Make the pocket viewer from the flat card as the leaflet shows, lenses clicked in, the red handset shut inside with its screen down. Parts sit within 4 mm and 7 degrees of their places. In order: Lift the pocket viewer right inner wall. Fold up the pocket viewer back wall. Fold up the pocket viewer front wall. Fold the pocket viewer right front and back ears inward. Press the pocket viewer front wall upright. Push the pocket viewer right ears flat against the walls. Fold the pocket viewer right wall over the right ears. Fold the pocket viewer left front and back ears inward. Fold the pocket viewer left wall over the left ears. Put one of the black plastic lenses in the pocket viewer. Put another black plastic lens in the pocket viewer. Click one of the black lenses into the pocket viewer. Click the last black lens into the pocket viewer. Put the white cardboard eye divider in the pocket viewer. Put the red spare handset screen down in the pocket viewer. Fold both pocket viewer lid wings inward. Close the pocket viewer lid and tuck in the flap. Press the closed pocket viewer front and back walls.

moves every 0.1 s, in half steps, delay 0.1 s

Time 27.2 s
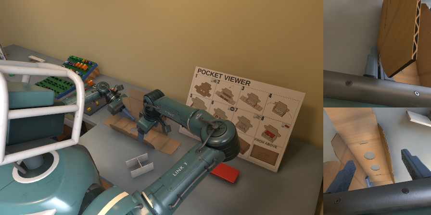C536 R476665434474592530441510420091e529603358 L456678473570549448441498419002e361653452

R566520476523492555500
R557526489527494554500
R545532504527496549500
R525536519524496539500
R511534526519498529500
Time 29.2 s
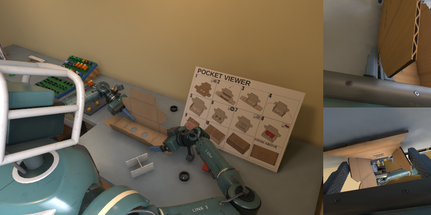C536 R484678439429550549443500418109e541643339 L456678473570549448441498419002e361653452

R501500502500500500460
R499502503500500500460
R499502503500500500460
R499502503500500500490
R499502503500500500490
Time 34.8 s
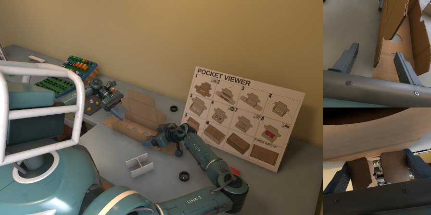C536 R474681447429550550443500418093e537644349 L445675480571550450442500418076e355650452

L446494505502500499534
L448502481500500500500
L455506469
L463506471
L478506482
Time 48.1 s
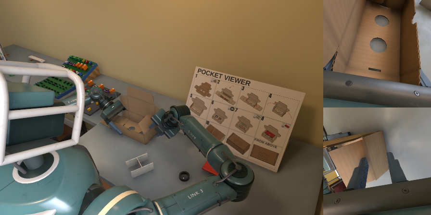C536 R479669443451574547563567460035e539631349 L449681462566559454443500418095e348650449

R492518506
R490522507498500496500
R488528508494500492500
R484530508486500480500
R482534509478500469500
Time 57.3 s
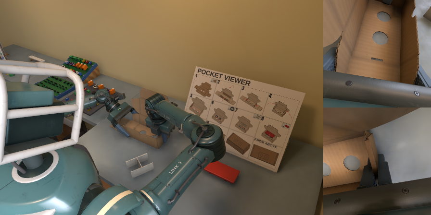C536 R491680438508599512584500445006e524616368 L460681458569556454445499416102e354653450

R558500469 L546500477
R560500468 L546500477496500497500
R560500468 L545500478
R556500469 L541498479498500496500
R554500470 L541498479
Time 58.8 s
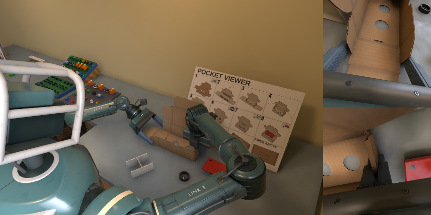C536 R526680419508599512584500445006e542616341 L485681445571551453445499417103e374658452

hold
R500500500 L500498500
hold
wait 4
L500500500500502500460
L501500497500504500460
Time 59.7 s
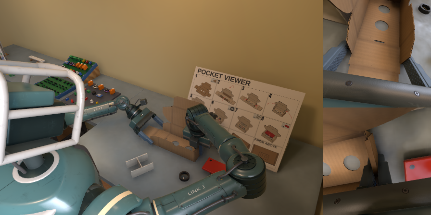C536 R525680419508599512584500445006e542615341 L485680445571551453445500417102e374658452

R500498500 L500500496499504498460
L500500496500502500490
L500502496500500500490
R500500500 L502502495500500500490
L512502489500500500490
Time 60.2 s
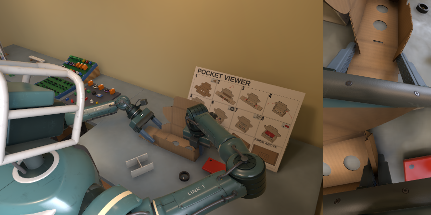C536 R526680419508599511584499445006e542615341 L485680444571551451443500418071e374659452

L525502483500500500490
L537502475
L543502469
L545502469
L539502471
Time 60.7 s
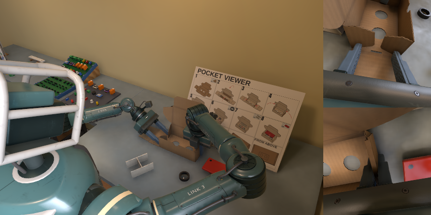C536 R526680419508599511584499445006e542615341 L492680440571551451443500418057e379659451

L513502491
L483500511
L460498527498500501497
L452496533
L457496531500500500500
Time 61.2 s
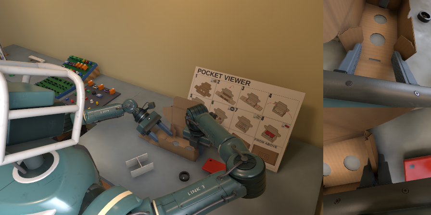C536 R525680419508599511584500445006e542615341 L493680439571551451443500418054e380659451

L467496523
L482496513
hold
L500502500500500500503
hold
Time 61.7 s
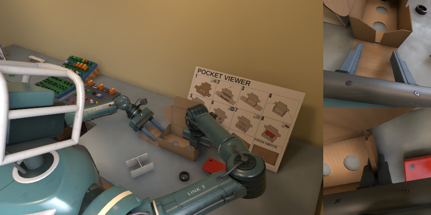C536 R525680419508599512584500445006e542615341 L485679444571551451443500418054e374659452

L502500499
hold
hold
hold
L479492513502500504479
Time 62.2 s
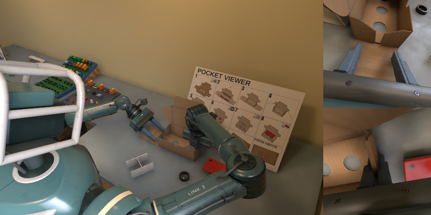C536 R526680419508599511584500445006e542615341 L486680444571551451443500418057e374659452

L458484528503500505500
R500500500502500504500 L438474545505500506500
R500500500505500506500 L426472553506500508500e448462508
R502500499506502508500 L424484554506500508500
R502498499507502510500 L433506545
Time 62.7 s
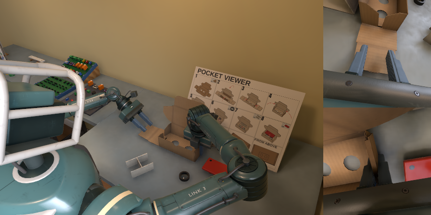C536 R526680419505599514584503445006e542616340 L471674454568557454444500417036e365653453

R500500500506500508500 L462528526
R500500500505498506500 L488536508
L502526499501500502500
R500500500501500502500
hold
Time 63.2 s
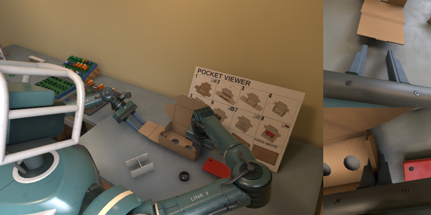C536 R526680419499598518583510446006e544617336 L465680458567558454444500417036e360653452

hold
L511498490499502498500
L523496479498502496500
L535496471498500496500
L542498468496500497500
L546500468496500497500
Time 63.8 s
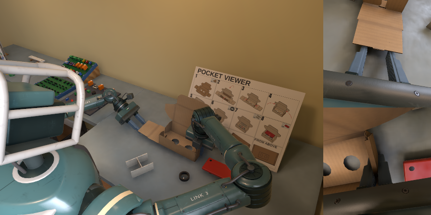C536 R526680419499598518583510446006e544617336 L470680454568557453443500418036e364654452

L546500468500500496500
R495498503500500500500 L543494469507504492500
R500502500496500497500 L534488478517510489500
R500500500495500494500 L521486485530520485500
R498500501495500494500 L511486490542526481500
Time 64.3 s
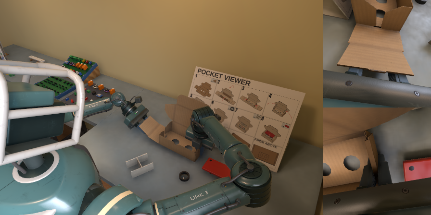C536 R526680419501599516583508445006e543617338 L480678447569556453439510422036e371656453

R498500501496500493500 L506486495546530481500
R500502500496500493500 L507488496546532481500
R502502499495502494500 L506488495547534483500
R500502500495502494500 L504488496547534483500
L504488496546534484500
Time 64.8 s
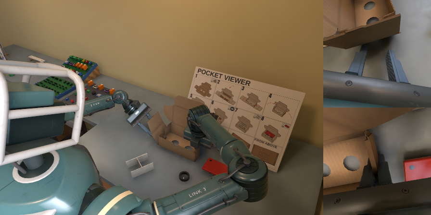C536 R526680419506599513584502445006e542616340 L482675445566563459426550455036e373653454

R500500500498500496500 L506488495546534486500
L508488494546534486500
L509488496546536486500
L510488493545536486500
L512486492546536488500
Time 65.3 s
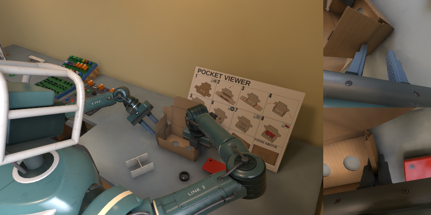C536 R526680419508599512584500445006e542616341 L484672444564569466427568501036e376651455

L514488488542532490500
L517488489536528491500
L510492493521516494500
R500500500500502500500
hold
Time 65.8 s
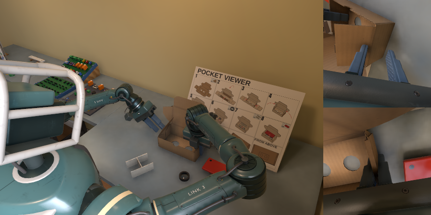C536 R526680419508599512584500446006e542616341 L487669442562574474439567542036e380648456

hold
hold
hold
L508504498
L515506495500502500500
L516510492
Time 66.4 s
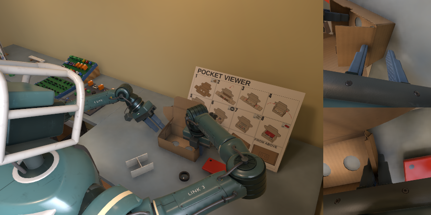C536 R526680419508599511583499445006e542616341 L488669442562574474439567542035e382648456

R498500501 L513510491
L513516491
L512520492
L508522494502500504500
L506520495506500508500
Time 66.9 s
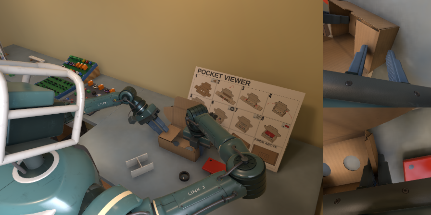C536 R526680419508599511583499445006e542616341 L491672440562573473439567543036e384649455

L508520494514500520500
L510516493520500530500
L510512493526498538500
L507512496530498541500
L505512497530500541500
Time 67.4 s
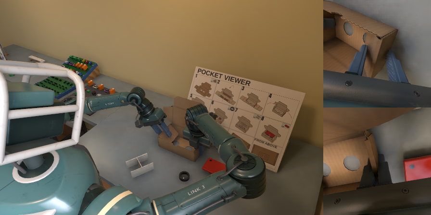C536 R526680419508599511583499445006e542616341 L493676438543590487426543552036e399641454

L502512499528500542500
L502512499527500540500
L500512500524500535500
L500508500514500520500
L500504500505500506500
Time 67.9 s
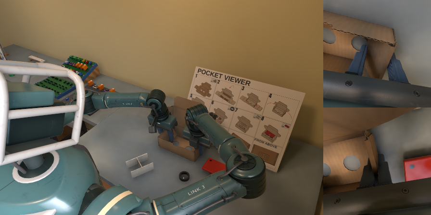C536 R526680419508599511583499445006e542616341 L494679438511599509418504557036e415632449

hold
L500500500
L498500501500500500495
L496502506
L492506511499500498495
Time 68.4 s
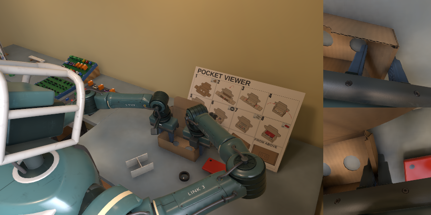C536 R526680419508599511583499445006e542616341 L493679439508599512418500557031e416632449

L490504512500500500495
L493500508500500500495
L494496505500500500495
L493496504500500500495
L495498503500500500495
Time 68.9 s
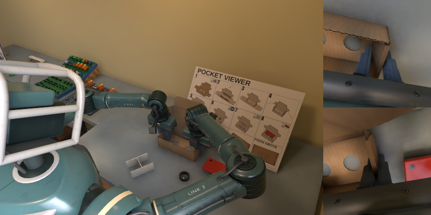C536 R525680419508599512583500445006e542616341 L492680440508599511418500557021e414632450

L498500501500500500495
L498500501500500500495
L498500501501500502495
hold
L500500500500500500497
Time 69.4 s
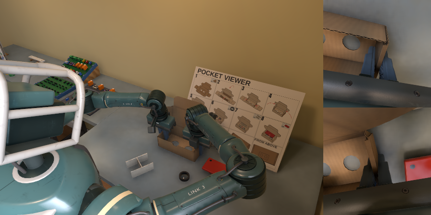C536 R525680419508599512583500445006e542616341 L491680441508599511418500557008e413632450

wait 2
L500504500
L500510500
L500514500500500500508
L500518500
L500518500
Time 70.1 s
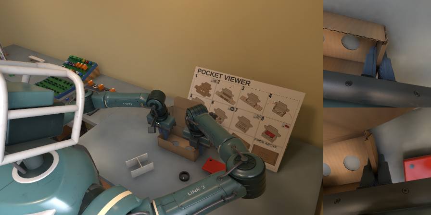C536 R525680419508599511583499445006e542616341 L491680441509599511418501557007e413632450

L499514498499500503508
R501500502504498498500 L499508498
L500502500
L500500500
hold
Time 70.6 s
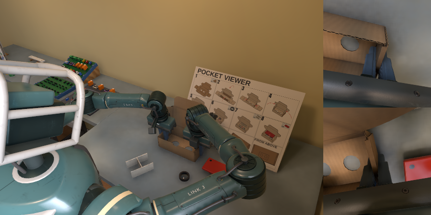C536 R526680419508599511583500445006e542616341 L491681441508599511418500557007e413633450

hold
R500498500500500500516 L500500500500500500516
R500496500 L500496500
R500492500 L500492500
R500492500 L500490500
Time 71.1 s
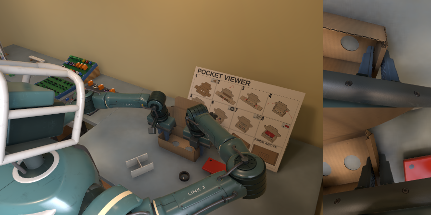C536 R526680419508599511583500445014e542616341 L491681441508599511418500557020e413632450

R500494500 L500494500
hold
hold
hold
R500498500500500500534 L500498500500500500518
hold
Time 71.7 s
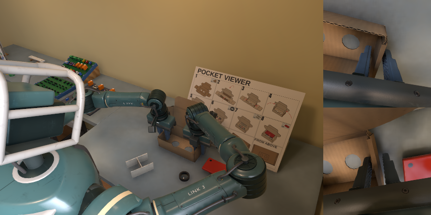C536 R526679419508599512583500445022e542615341 L491679441508599511418500557022e413632450

R500498500 L500498500
R500496500 L500494500
R500478500 L500476500
R498458501 L499454498
R497438499 L497432495
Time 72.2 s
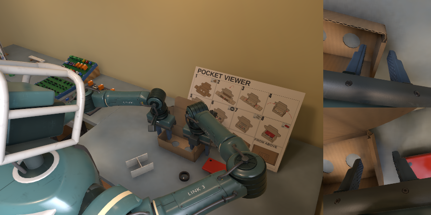C536 R526676419508599512583500445056e542614340 L491677441508599511418500557040e414630450

R495430494 L496420496500502500500
R482446473 L493414517504504496500
R468474449 L491418545508504494500
R455502433 L492420564511506490500
R450522422e512498449 L496424576512508489500
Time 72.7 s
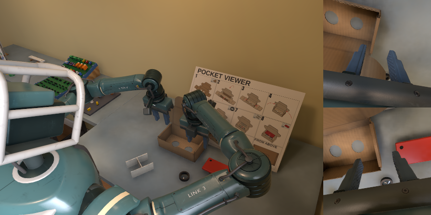C536 R522663414508599512583500445056e542608336 L490656445511598514419500559040e412620451

R447530421498502501500 L500438589514510488500
R449528425 L507460597516510487500
R460524439 L513502597513508491500
R470518454 L519540591509504496500
R484510477 L524568580507502496500
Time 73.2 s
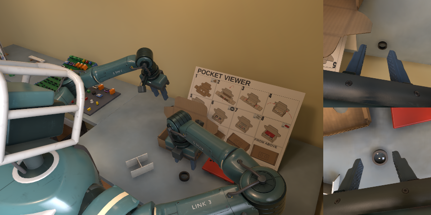C536 R508669393508599512583499444056e545610323 L491645470522594525424501566040e407616452

R495504494 L528582569504502496500
R500502500500502500500 L528588560504502496500
L527586554505502497500
L521574546504502498500
L516554532504502498500
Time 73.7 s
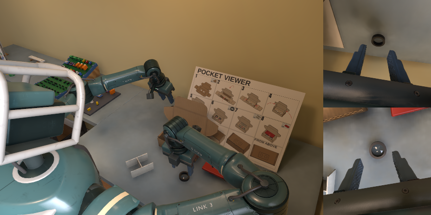C536 R507670391508599511582499443056e545610323 L498666488525593528426500567040e413625450

R500498500 L508530516
L504510504
hold
hold
hold
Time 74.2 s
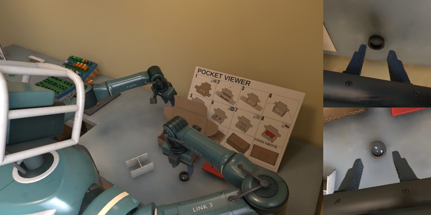C536 R507670391508599511583499444056e545610323 L500672491526592529426500568040e415627449

hold
R503518501 L507516505500500500514
R505536502 L514532511
R506542504 L517540512
R504538504 L513534513
R502532504 L510530511
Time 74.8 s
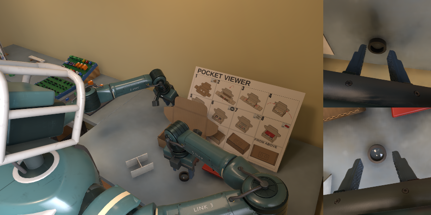C536 R508676391508599511582499443056e546613323 L502677493526592529426500567040e418629447

R501526502 L508524507
R501516502 L504514504
R500506500
hold
hold
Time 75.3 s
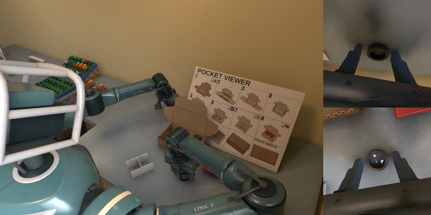C536 R508682392508599511583500444056e546616324 L504682494526592529426500568054e422631445

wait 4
L503498501
hold
hold
hold
R500500500500500500473 L500500500500500500475
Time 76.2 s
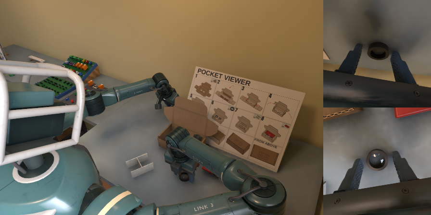C536 R508682392508599511583499444056e546616324 L504682495526592529426500567054e423631444

hold
hold
hold
hold
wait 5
R500496500 L500498500
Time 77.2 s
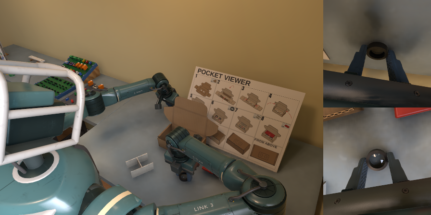C536 R508682392508599511583500444037e546616324 L504682495526592529426500567037e423631444

R500476500 L500480500
R501454502e497476495 L499460498
R501440515e494468505 L492444493
R505436533e490468521 L484440486
R511442562e487474545 L467440470497496499500
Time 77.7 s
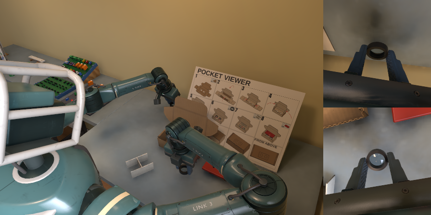C536 R509672394508599512583500444037e545611324 L503673494526592529426500567037e421628446

R515452589e481476565 L449446452497494499500
R519472605 L436456440
R520488606 L429470435498496501500
R515502589 L427478431498492501500
R511508566 L426482430498492501500
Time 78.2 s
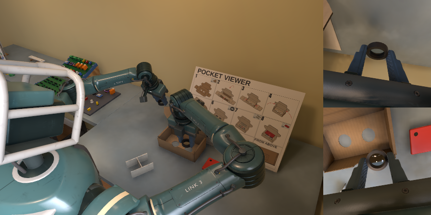C536 R513663418508599511583499444037e540607342 L488661479526592530423500564037e402623455

R506508535 L426484430498492501500
R504504512 L426488430498492501500
L426490428498492501500
L429492430499494503500
L443494444499494503500
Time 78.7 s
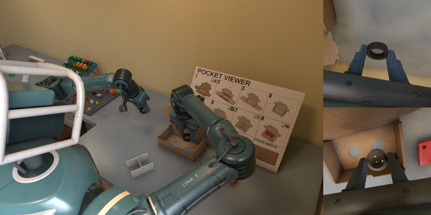C536 R514664425508599511583500444037e537608348 L466657459523592532419500558037e382621459

L460496460498496501500
L478498479
hold
L500500500
hold
R501502502
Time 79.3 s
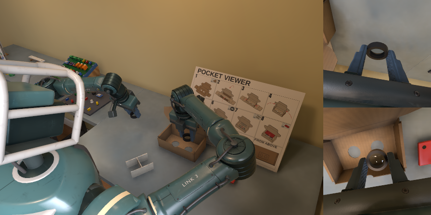C536 R514664425508599511583499444037e537608348 L460656454522592532418500557037e378621459

R504518504
R506536508
R504550507
R502554504
R501550502
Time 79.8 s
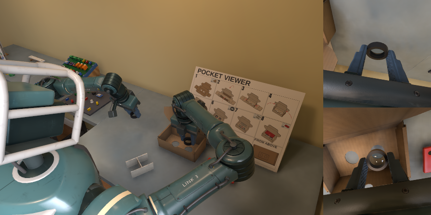C536 R515672426508599511583499443037e537611349 L460656454522592532418500557037e378621459

R500542500
R500532500
R500522500
R500512500
hold
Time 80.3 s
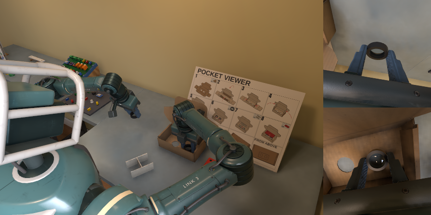C536 R515681426508599511583500444037e538616350 L460656454522592532418500557037e378621459

R500502500
L500500500
R500502500500500500510
hold
R500500500
hold
R500496500
